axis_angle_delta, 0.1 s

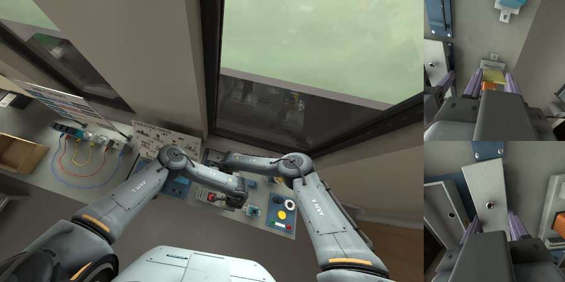R 358 -49 26, 0 0 -100, -99 11 0, 58. L 197 -89 100, -8 1 -100, -99 13 9, 49. Base. Head 8 69. Camera 215 8 966, 36 5 -93, 14 -99 0

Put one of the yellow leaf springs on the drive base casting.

right position: 0.0 0.0 0.0; rotation: 0.87 0.43 0.25 0.1; gripper: 4.8
left position: 0.2 0.0 -0.1; rotation: 0.05 -0.99 0.12 0.3; gripper: 3.9
base: 0.0 0.0 0.0
